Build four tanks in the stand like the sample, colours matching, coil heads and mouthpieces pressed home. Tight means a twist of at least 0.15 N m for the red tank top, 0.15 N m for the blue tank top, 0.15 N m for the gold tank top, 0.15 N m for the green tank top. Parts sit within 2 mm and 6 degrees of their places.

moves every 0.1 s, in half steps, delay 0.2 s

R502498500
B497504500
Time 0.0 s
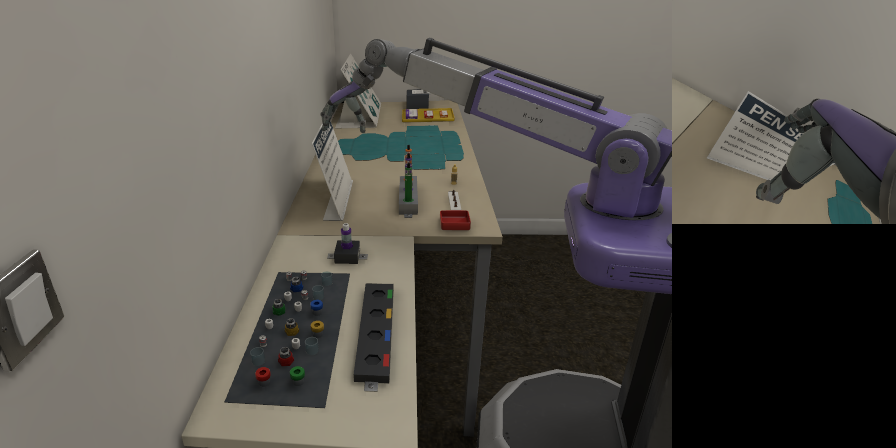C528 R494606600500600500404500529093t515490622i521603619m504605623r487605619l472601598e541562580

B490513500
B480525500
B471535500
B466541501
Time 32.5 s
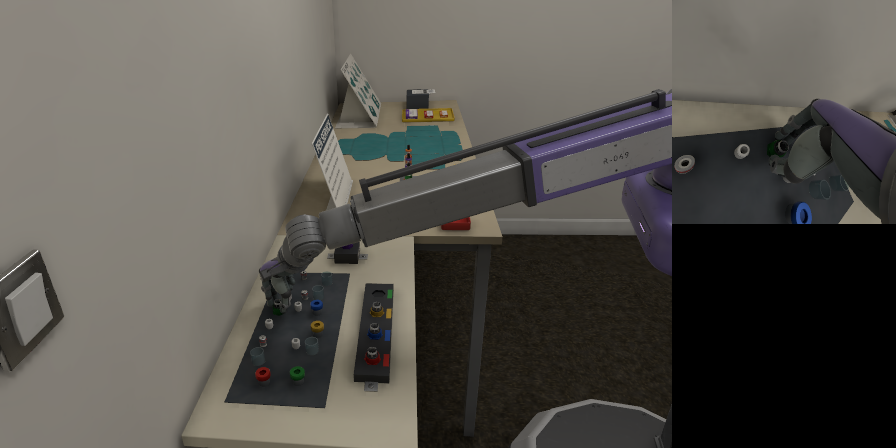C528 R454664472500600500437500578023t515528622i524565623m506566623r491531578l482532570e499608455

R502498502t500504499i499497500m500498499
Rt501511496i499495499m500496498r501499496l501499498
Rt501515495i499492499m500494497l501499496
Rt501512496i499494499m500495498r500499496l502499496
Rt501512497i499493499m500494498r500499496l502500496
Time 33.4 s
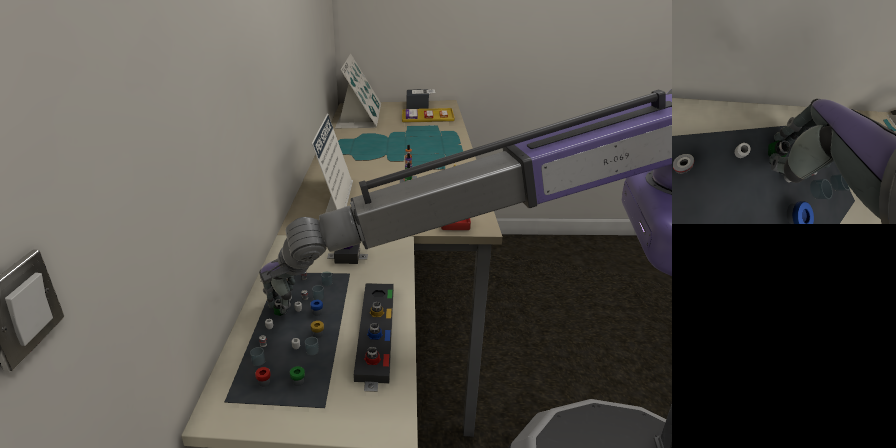C528 R454665472500600500438500578019t515529622i524562623m506564623r492530573l484531564e499609455

R508468501500498500500t501514495i499493498m500493497r500499496
R518454504t502515495r500499496l500500498
R536450506500494500500r500500496l501500498
R557460508500490500500
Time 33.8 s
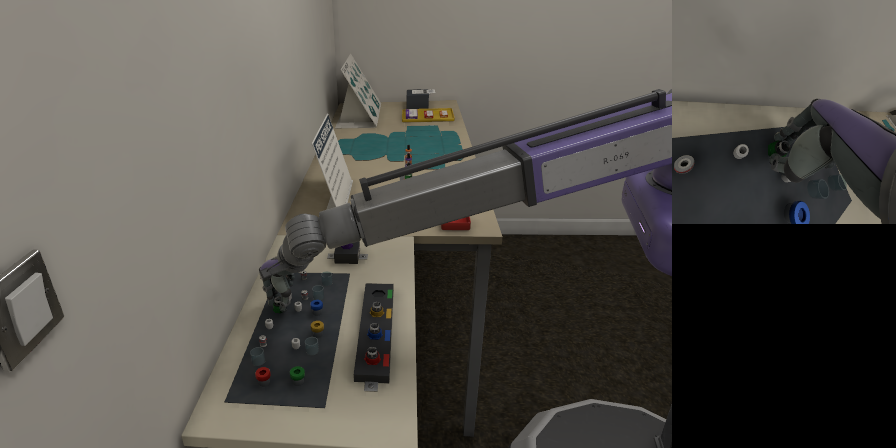C528 R454662472500600500437500578019t515529622i524562623m507564623r492529568l483531559e499606455

R581478513500484500500
R601490515500480500500r500500497
R613496519500480500500
R619498517498478500500t502516494i498492498m499492497
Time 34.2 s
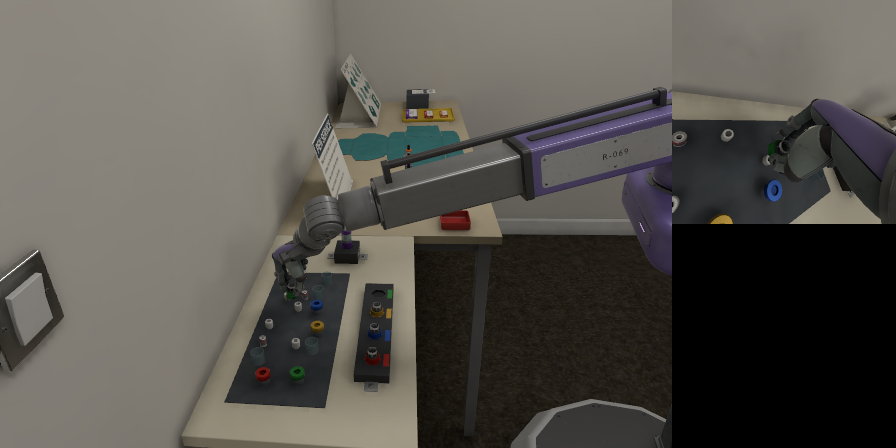C528 R467655474500600500431500572019t516529622i524562623m507564623r492528566l484531556e516599458

R621498518498478500500t502517494i498491498m499491497r500501498l500500501
R619498517500478500500
R611500516500480498500
R595502515500482498500
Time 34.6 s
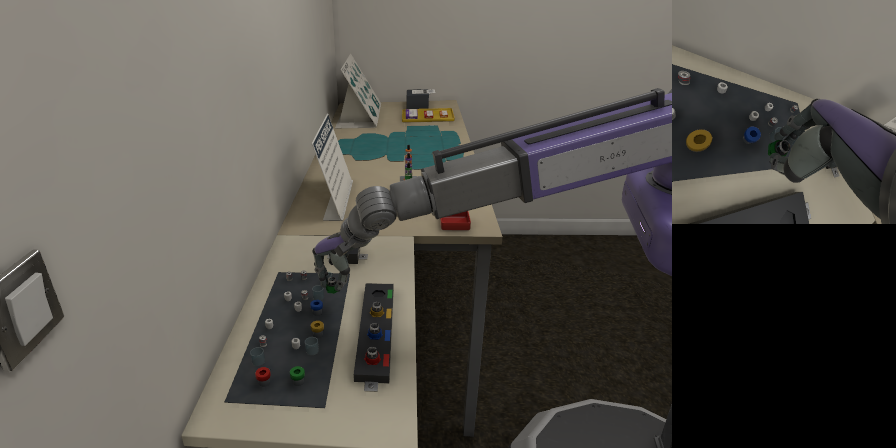C528 R489654476499600500421500561018t516530622i524563623m506564623r492529564l484531556e542599464

R571508512500486500500
R549514510500492500500
R528514505
R512508503500498498500
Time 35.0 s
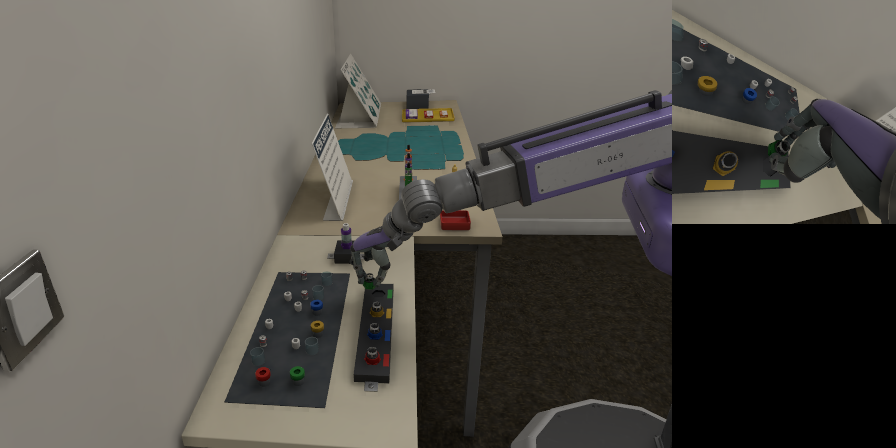C528 R505655478499600500415499552018t516530622i524562623m506564623r492529564l483531556e556599467

hold
hold
hold
hold
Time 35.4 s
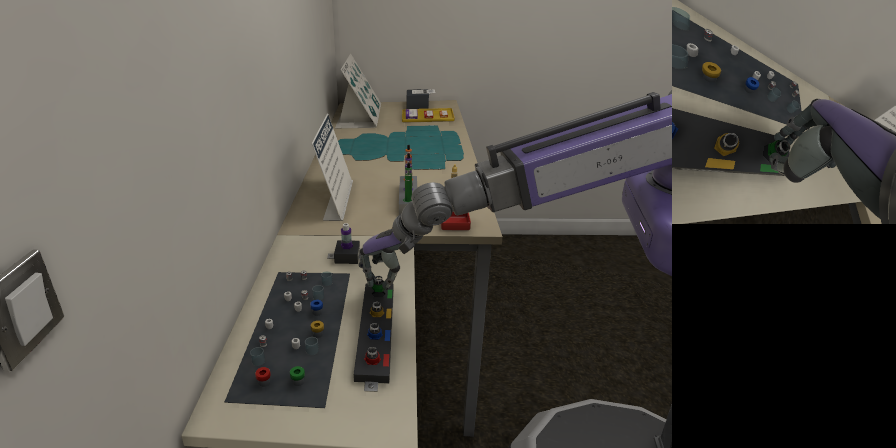C528 R509657479500600500414500551018t516530622i524562623m506564623r492529564l483531556e559600468

R500506500500500502500
R500514500500498504500
R500518500
R502514502
R500512502
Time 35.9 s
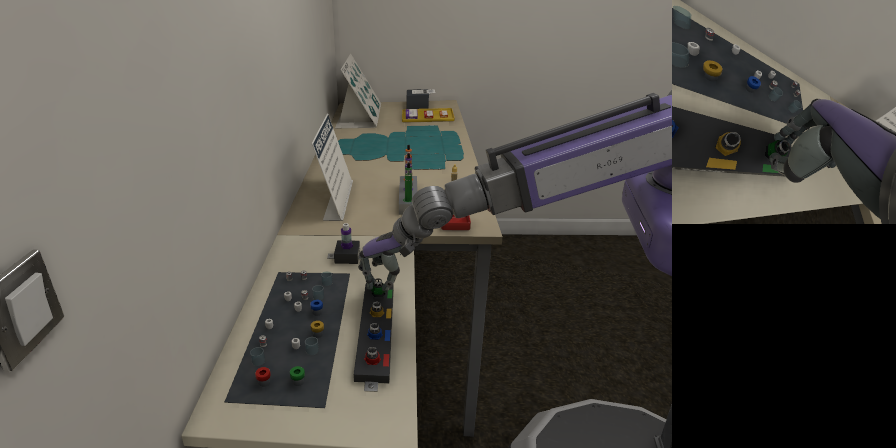C528 R509660479499600500413499550018t516530622i524562623m506564623r492529564l483531556e559603468

R502508502
hold
R502502502
hold
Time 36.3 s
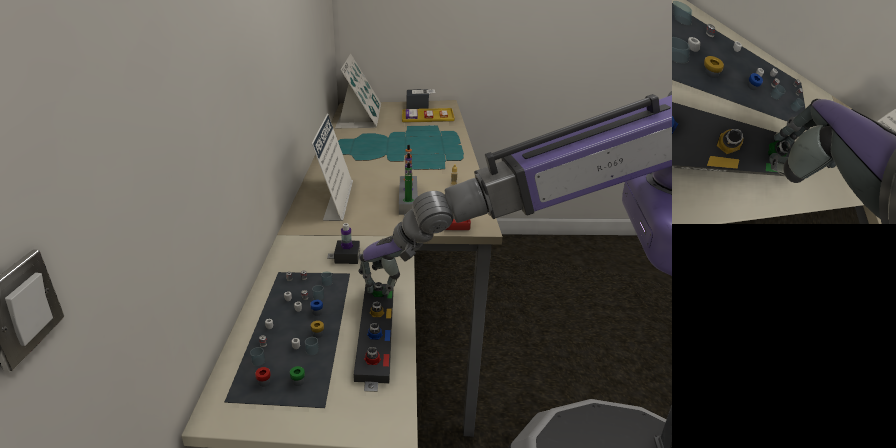C528 R509662479499600500413499550018t516529622i524562623m506564623r492529564l483531556e559604468

hold
Rt500513496i499494499m500494498
Rt500504499i500498500m500498500r500500499
R500496500t500499500i499500500m500501500r500500501l500500501
Ri500501500r499500500l500500499
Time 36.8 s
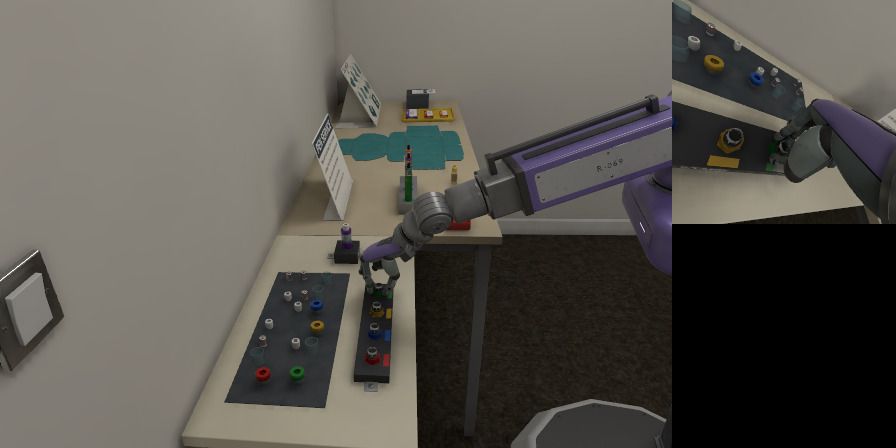C528 R509662479499600500413499550019t516529622i524562623m506564623r492529564l483531556e559604468

Ri500501500r500500499l500500499
Rt501500500i500501500m500501500r500500499l501500500
Rt500497500i500503500m500503500l500500501
R502498502t500493499i500510499m500508499r500500503l500500504
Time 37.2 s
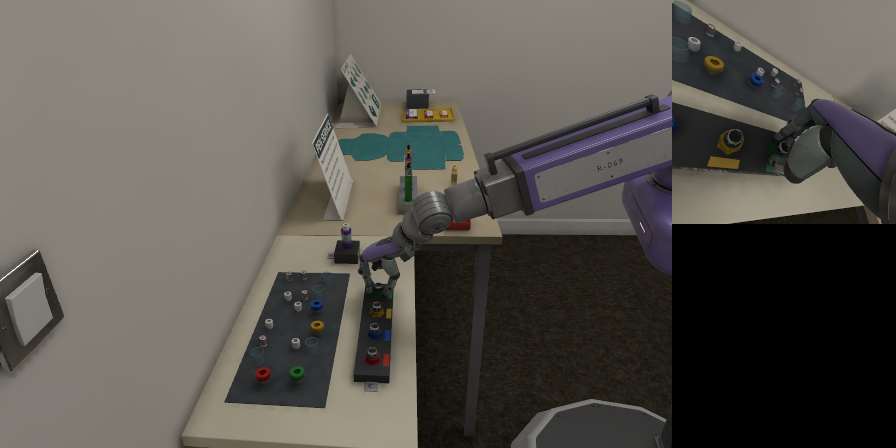C528 R508662479499600500413499550022t516527622i524564623m506566623r492529564l483531556e559604468

R502490502t499494500i500509500m500507500l500500505
R502480502t499497500r499501509l500501507
R502472502l500500508
R500472502t500501500r499501505l500501508
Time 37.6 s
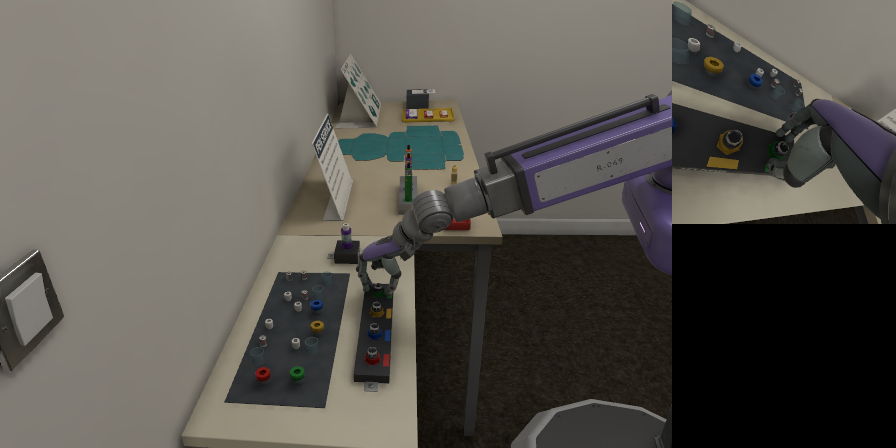C528 R509660479499600500413499550037t515521622i524573623m506573623r492529569l483531560e559603468

R491480507500502500500r500501503
R480492514500506500500r500501503l500501505
R457498527500514500500r500501503l500501502
R433500539500520500500l500501502
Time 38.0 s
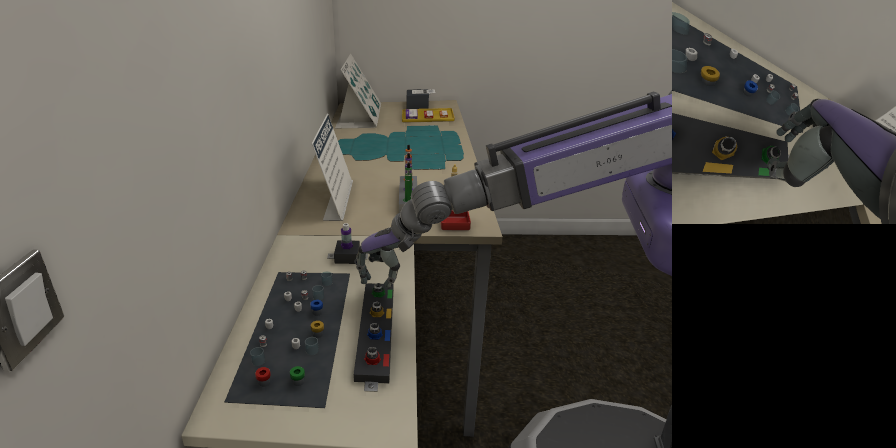C528 R507656480499600500414499551036t515522622i524573623m506573623r492531576l482532568e557600469

R410500550500526500500l500501502
R395500561500530500500
R388498566500532500500
R388498564500532500500
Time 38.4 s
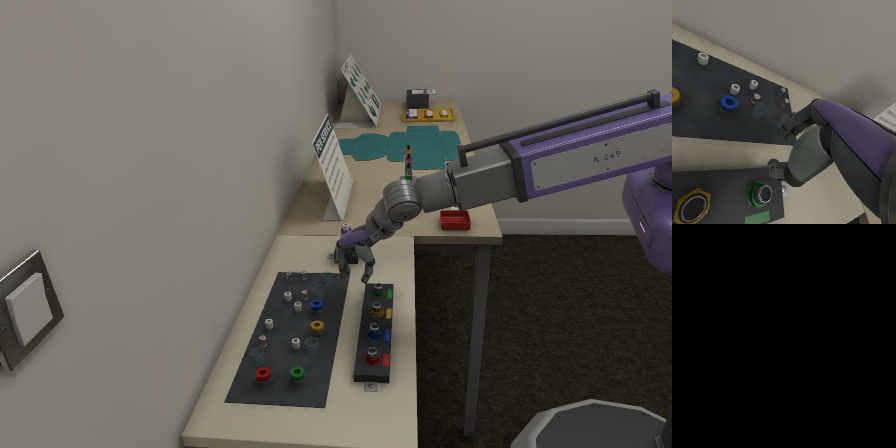C528 R493657488499600500422499563037t515522622i524573623m506573623r491531578l482532570e545600471

R401498557500530500500
R418500549500526500500
R444504534500518500500
R465506522502510502500
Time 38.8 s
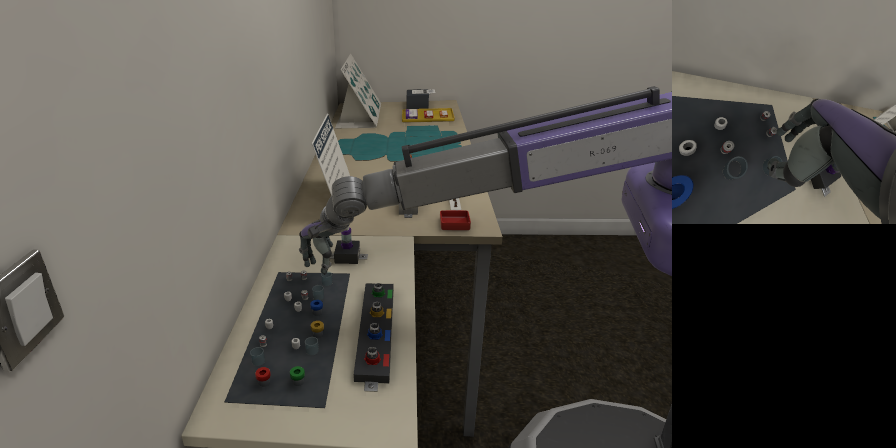C528 R473657500500600499437501578036t515522622i524573623m506573623r491531579l482532570e520601478

R485504510502504502500
hold
hold
hold
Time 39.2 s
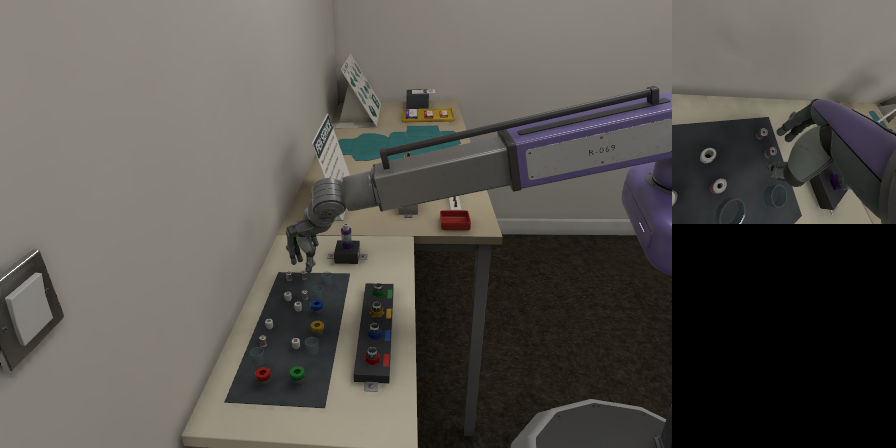C528 R466658504500600500442500582036t515522622i524573623m506573623r491531579l482532570e510603481

hold
R502500502t500503500i500495500m500496500
R502502502t500505500i500494500m500494500
R504510502i500494500
R504516500t500504500i500494500m500494500
R502520500t500504500i500494500m500494500
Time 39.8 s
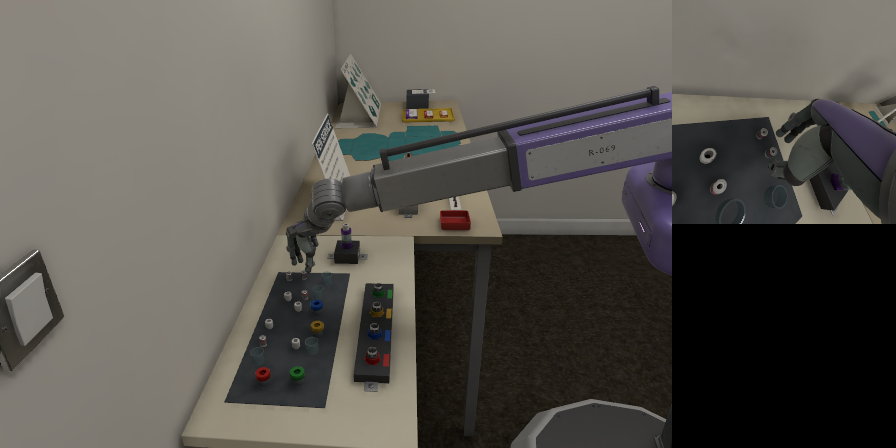C528 R466659504500600500442500582030t515524622i524570623m506570623r491531579l482532570e510603481

R502520500t500504500i500494499m500494500
R502516502t500504500i500494499m500494500
R502510502t500504500m500494500
Rt500505500m500494500
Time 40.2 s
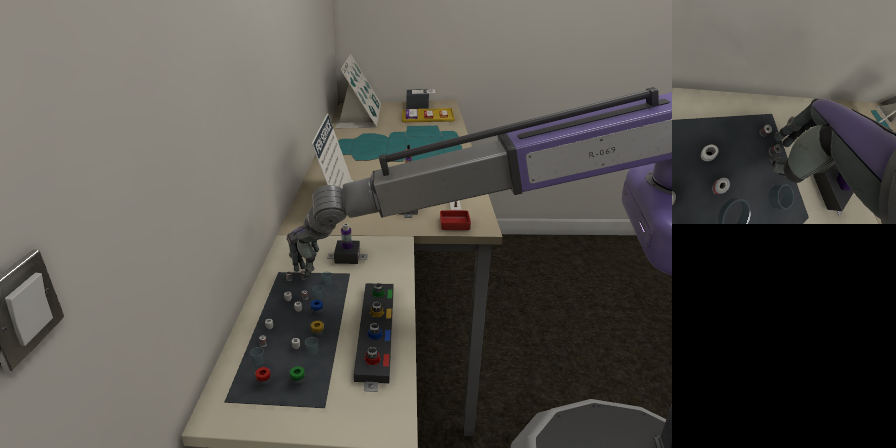C528 R466663504500600500442500582017t515530622i524561623m506562623r491531579l482532570e510607481

Rt500505500i500497500m500494500
Rt500505500i500495499m500494500
Rt499500500i500495499m500499499
Rt500504498i499499499m500496498
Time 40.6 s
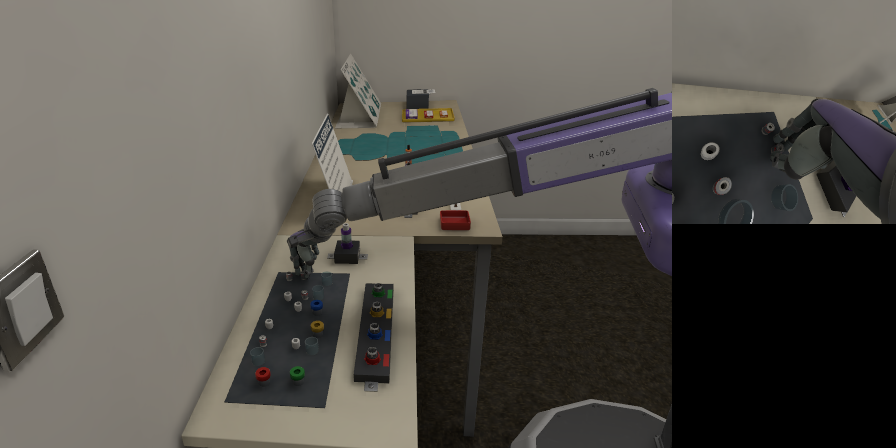C528 R466664504500600500442500582009t516533622i524558622m506556624r491531579l482532570e510608481

Rt501512495i499497499m500493496r500499497l500500499
Rt502517494i498496499m500492496r500499496l501499496
Rt501515495i499495498r500499496
Rt500513495m499492496r500499496l502499496
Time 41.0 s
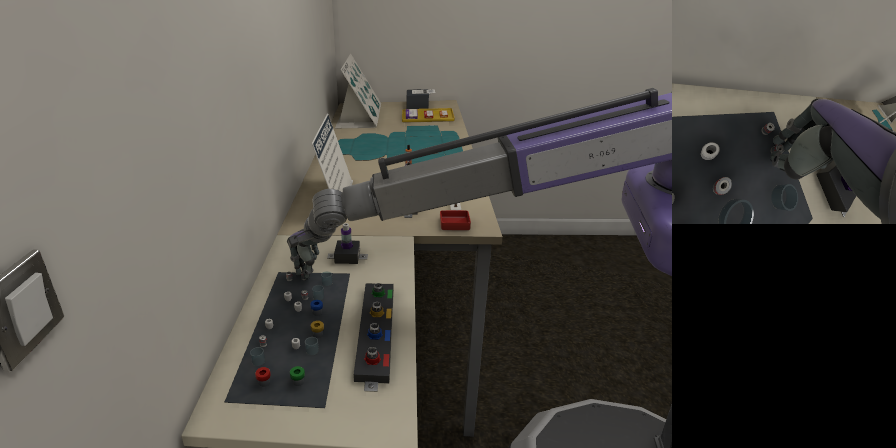C528 R466664504500600500442500582006t516534622i524556621m507555623r491531578l482532569e510608481

R504492500i499494498r500499496l502500496
R506484501r500499496l501500496
R515468494r500499496l501499496
R530450485r500499496l500499496
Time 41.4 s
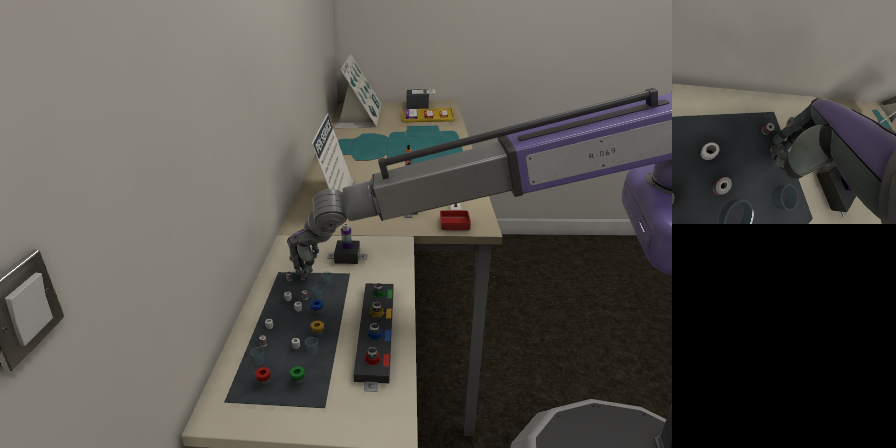C528 R466664504500600500442500582005t516535622i524556621m507555623r492530574l483531564e510608481

R551442474500498500500r500499496l500499496
R573450462500494500500t500513496r500499496
R590466452t500514495i498493498m499491496r500499496l500501498
R601482447498494500500t500516494i498492498m499490496r500500496
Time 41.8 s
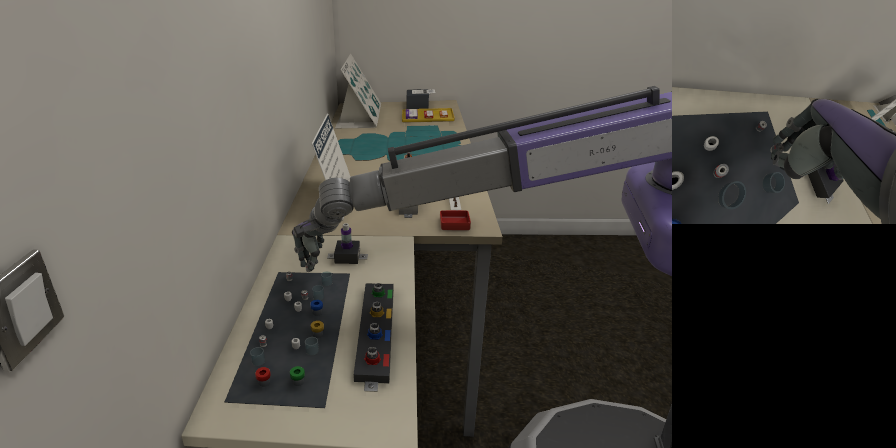C528 R473655500500600500441500581005t516535622i524556621m507555623r492528569l483530559e519599477

R603494445498494498500t501518493m499489495
R605498443500494498500
R596500448500494500500r500501498
R584498455
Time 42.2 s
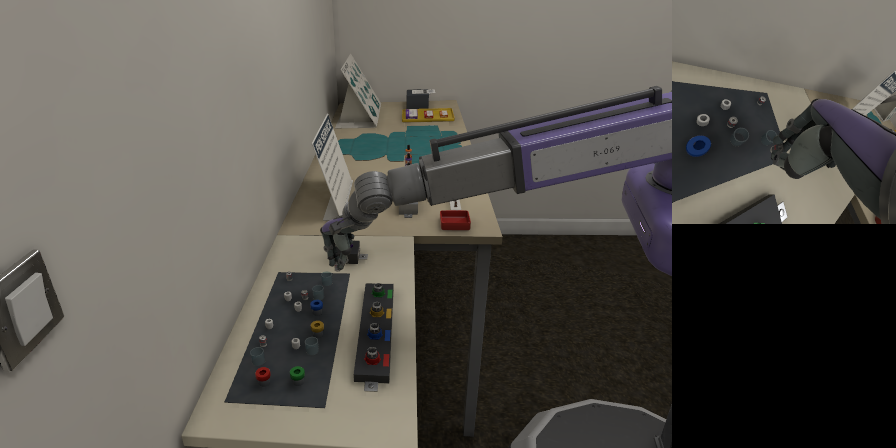C528 R492652489500600500438500578004t516535622i524555621m507555623r492528565l483531557e539596468

R564500467498496498500
R545500477
R525500489t500516494i498494498m499491495r500500498
R511498495t500513495i499495498m499492496
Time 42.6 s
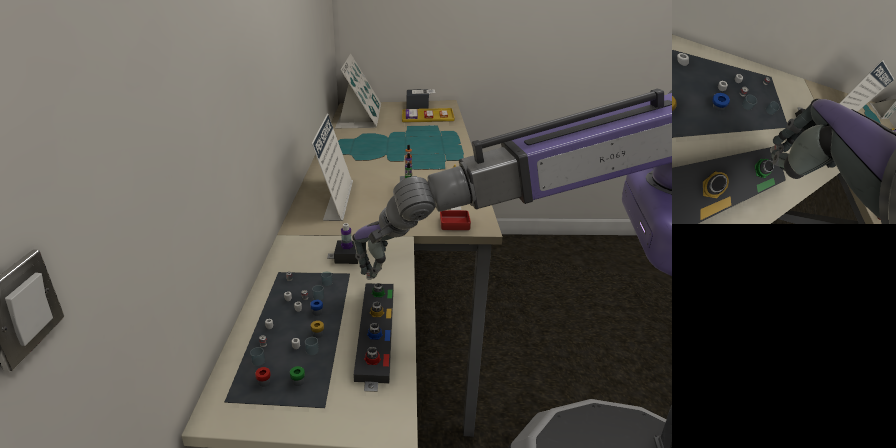C528 R507652480500600500436500577004t516535622i524555621m507555623r492529565l483531556e553596462

hold
hold
hold
hold
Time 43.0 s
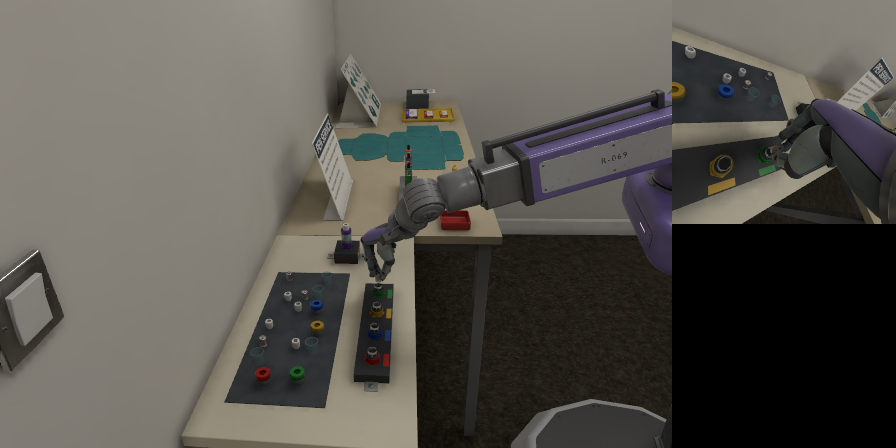C528 R509652479500600500436500576005t516535622i524555621m507555623r492529564l483531556e554596462

R502506504
R502512504502500500500
R502516502
R502512500
R502510502
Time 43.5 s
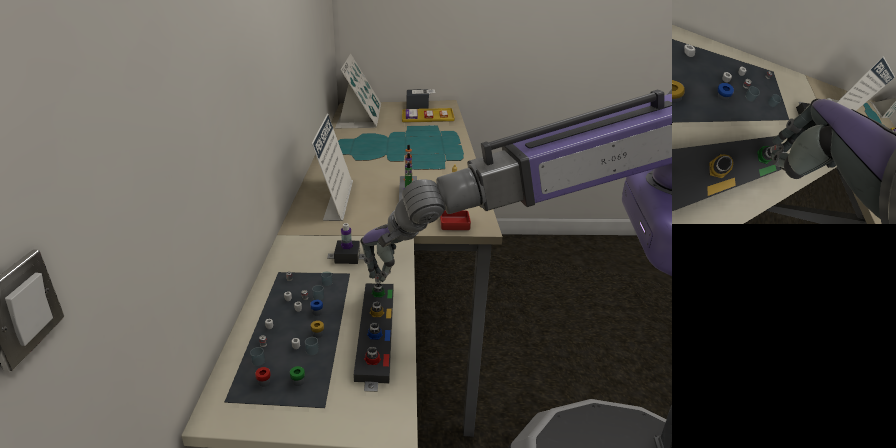C528 R509653479500600500436500576005t516535622i524555621m506555623r492529564l483531556e554597462

R502506502
hold
R502498502t500514495
Rt500516494i498495498m499491496
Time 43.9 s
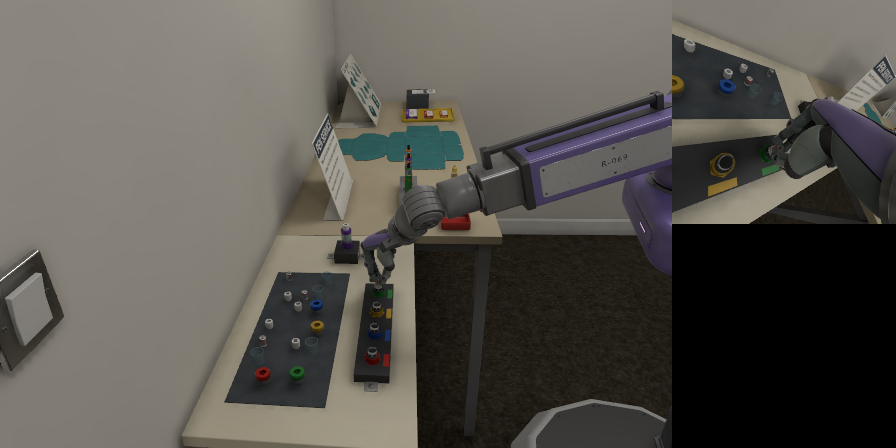C528 R509655479500600501436500576005t516535622i524555621m506555623r492529564l483531556e554599462

Rt500514495m499492497
Rt500513495
hold
hold
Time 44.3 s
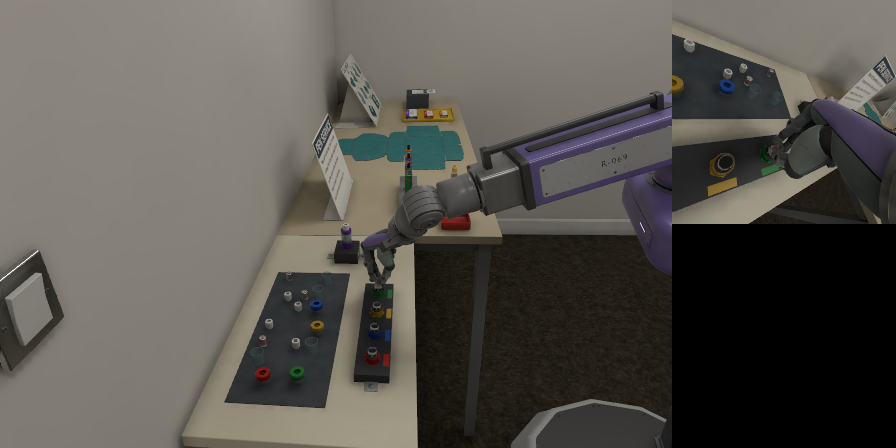C528 R509655479500600501436500576005t516535622i524555621m506555624r492529564l483531556e554598462

hold
hold
R500500502
hold
hold
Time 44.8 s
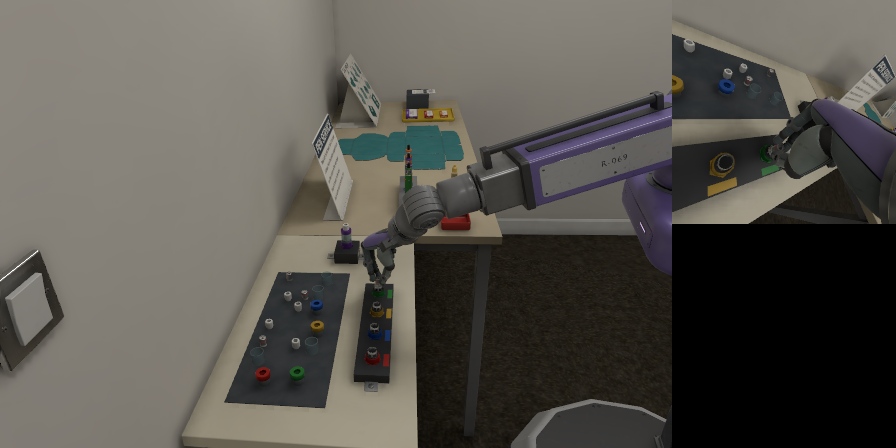C528 R509655479500600501436500576005t516535622i524555621m506555624r492529564l483531556e554598462

Rt500514495m500492496
Rt500513495i499495499
Rt500514495
Rt500507498i499497499m499496498r500500499
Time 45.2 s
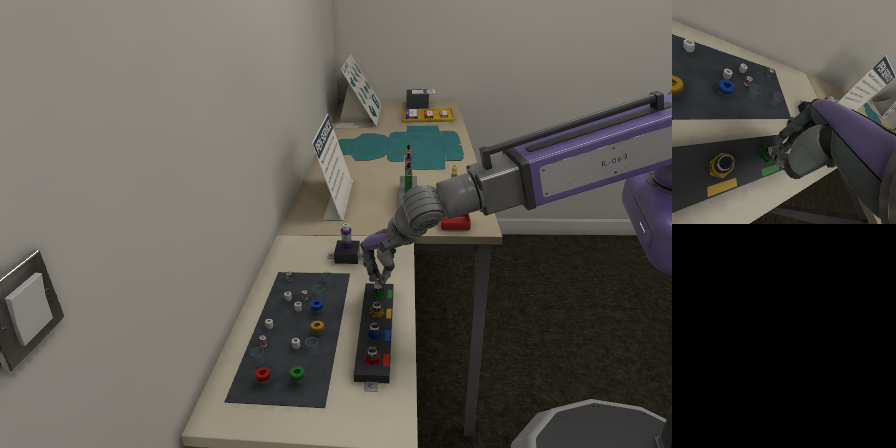C528 R509655479500600501436500576005t516535622i524555621m506554624r492529564l483531556e554599462

Rt499500500i500500499m499500500r500500501l500500499
Rt500499500i500501500r499500500l500500499
Ri500501500m500501500r500500499l500500501
Rt500500499i500502500m500501500r500500499l500500501
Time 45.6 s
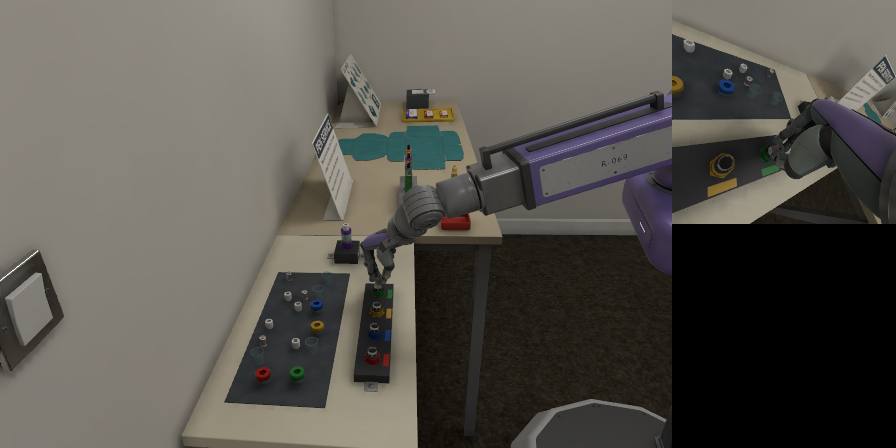C528 R509655479500600501436500576007t515533622i524556621m506555624r492529565l483531556e554599462

Rt500499500m500502500
Rt500495500i500506500m500506500r500500501
Rt500492500i500512501m500513499r500501507l500499505
Ri500513501m500513499r500501506l500500509
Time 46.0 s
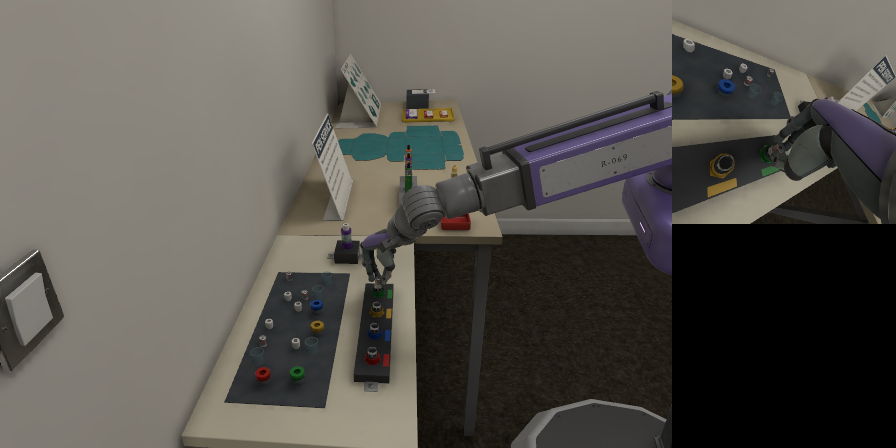C528 R509655480500600501436500576010t516532622i524558622m506557624r492529564l483531556e554599462

Rt500497500m500508499l500501510
Rr499502507l500501508
Rr499502507l500501506
R502494500i500499500r499501504
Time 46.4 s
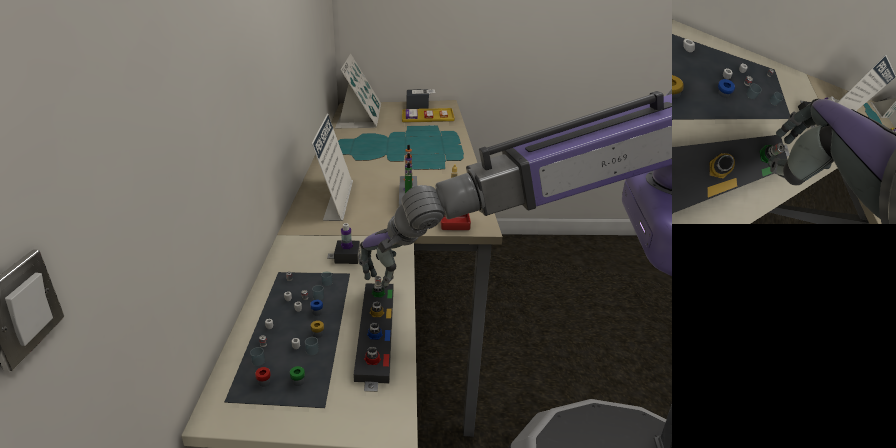C528 R509655479500600501436500576030t515525622i524571623m506570623r492530573l482531566e554599462

R502484500i500498500r500500502l500501502
R498476504r500500501l500501502
R487474509
R468478517
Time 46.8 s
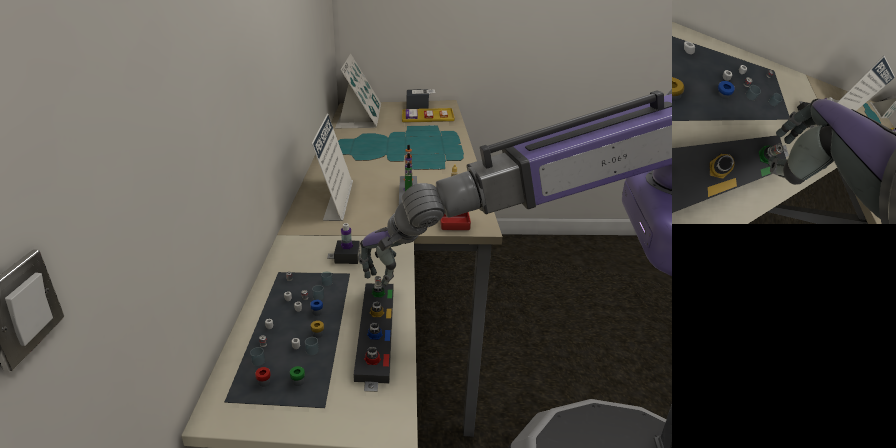C528 R509653479500600501436500576029t515526622i524570623m506570623r492531578l482532570e554597462

R447486524500498500500
R428496534
R409498544
R396498549500498502500
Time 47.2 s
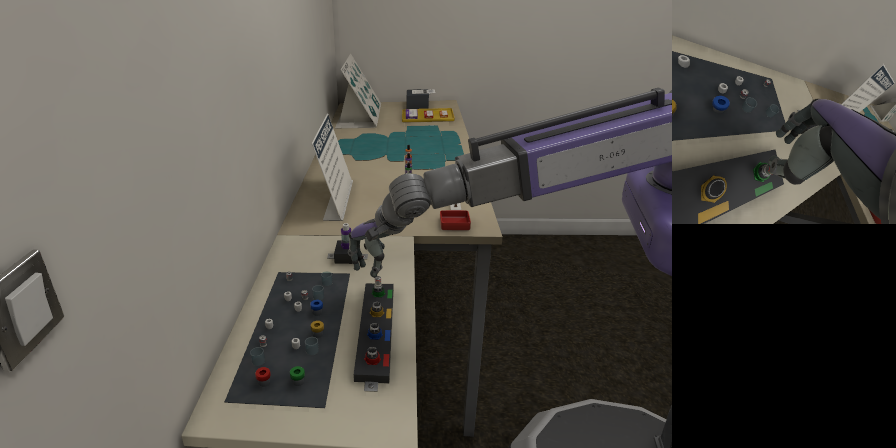C528 R501650483501600501435500576029t515526622i524570623m506570623r492531578l482532571e548595464

R390498552
R392500550500498502500
R392502550
R400510547500498502500
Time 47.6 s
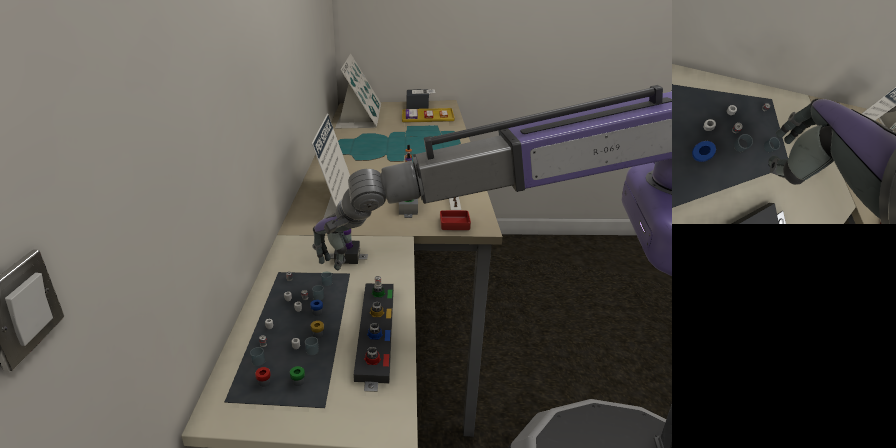C528 R478650494501600500434500575029t515526622i524570623m506570623r492531578l482532571e523595474

R413526543
R436536531
R457536521
R477524511
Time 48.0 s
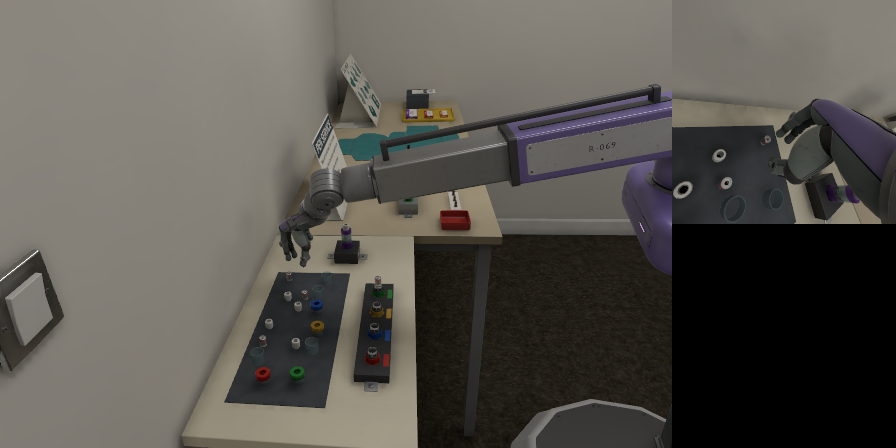C528 R461654501501600500433500575029t515526622i524570623m506570623r492531578l482532571e509598480

R493510505
hold
hold
hold
